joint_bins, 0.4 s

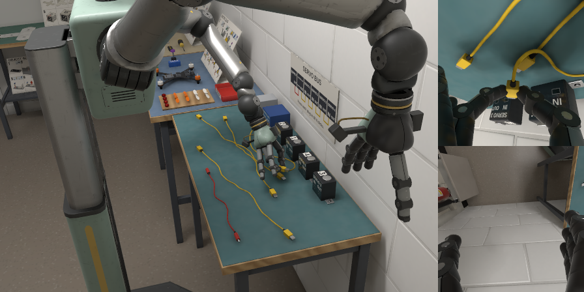R joints -20 132 -5 82 -65 43 8, 457 -614 433, 0 0 -100, 0 100 0, 126, tips 0 -75 145, 23 74 147, 0 74 147, -23 74 147. L joints 71 36 -116 98 -18 -17 2, 521 46 59, 30 -47 -83, 73 67 -12, 10, tips 0 16 144, 23 -87 141, 0 -11 146, -23 -79 145. Torso joints 870. Base. Camera 72 -1166 888, 17 85 -50, 97 -23 -6

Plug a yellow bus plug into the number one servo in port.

128 128 128 128 128 128 128 255 128 128 128 128 128 128 128 128 128 128 128 128 119 152 135 147 133 94 159 1 128 128 128 128 128 128 128 128 128 128 128 128 129 128 128 128
